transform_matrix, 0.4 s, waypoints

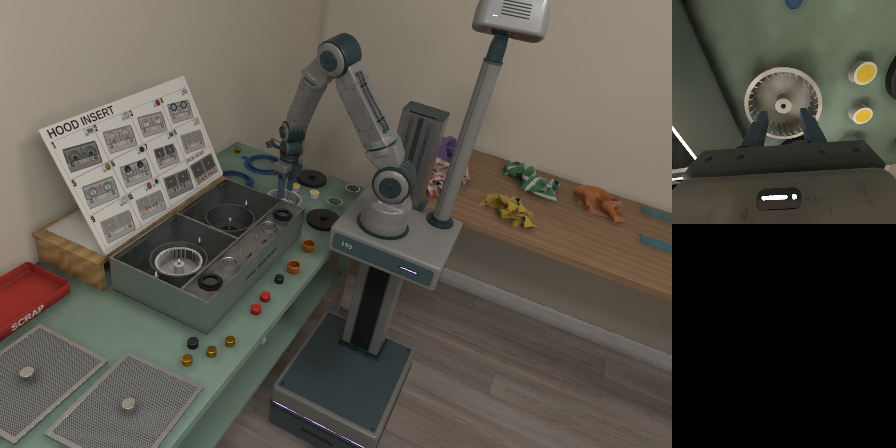R -16 -381 918, 0 0 -100, -100 10 0, 45. Base. Camera 1362 277 1834, -79 -26 -56, -41 90 16
matrix: -0.095 -0.995 0.002 -0.016 -0.995 0.095 0.001 -0.381 -0.001 -0.002 -1.000 0.918; gripper: 0.045
base: 0.000 0.000 0.000

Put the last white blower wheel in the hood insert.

matrix: -0.095 -0.996 0.002 -0.016 -0.996 0.095 -0.001 -0.383 0.001 -0.003 -1.000 0.863
